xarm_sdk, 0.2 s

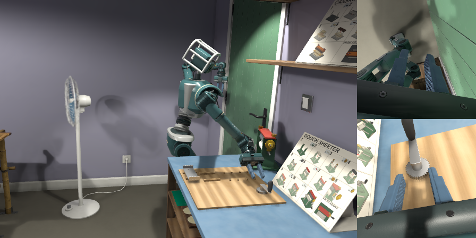R 138 -776 65, -1 -86 -51, -100 0 1, 38. L 329 357 319, 0 0 -100, 86 -52 -1, 27. Base. Camera -511 -1954 630, 20 95 -23, 98 -20 4
right.set_servo_cartesian([138.0, -775.8, 65.0, 179.0, -59.2, -89.3])
right.set_gripper_position(290)
left.set_servo_cartesian([328.9, 357.4, 318.6, -179.7, 0.0, 58.8])
left.set_gripper_position(205)
base.move(0.0, 0.0, 0.0)

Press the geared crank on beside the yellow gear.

right.set_servo_cartesian([137.9, -775.8, 65.5, 178.9, -59.1, -89.3])
left.set_servo_cartesian([328.6, 357.6, 318.6, -179.7, 0.0, 58.8])
